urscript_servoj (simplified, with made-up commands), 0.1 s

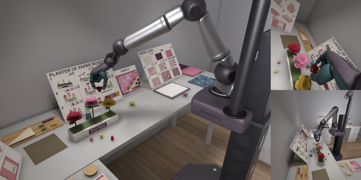R joints -54 35 -15 84 13 23 -5, 507 442 228, 2 3 -100, 77 63 3, 17, tips 15 24 124, 15 68 125, 7 44 72, -10 40 64, -22 39 58. Torso joints 655. Base. Camera -281 906 645, 67 -60 -44, -68 -74 -2
servoj([-0.9471, 0.6113, -0.2595, 1.4705, 0.2330, 0.4004, -0.0817])
rq_move(210)
set_thumb([0.015, 0.024, 0.124])
set_index([0.015, 0.068, 0.125])
set_middle([0.007, 0.044, 0.072])
set_ring([-0.010, 0.040, 0.064])
set_little([-0.022, 0.039, 0.058])
set_torso([0.655])
set_base([0.000, 0.000, 0.0000])

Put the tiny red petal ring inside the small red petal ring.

servoj([-1.1470, 0.7749, -0.4341, 1.2395, 0.1870, 0.5114, 0.2120])
rq_move(219)
set_thumb([0.015, 0.026, 0.125])
set_index([0.015, 0.067, 0.126])
set_middle([0.006, 0.044, 0.071])
set_ring([-0.010, 0.040, 0.063])
set_little([-0.021, 0.039, 0.058])
set_base([0.000, 0.000, 0.0001])
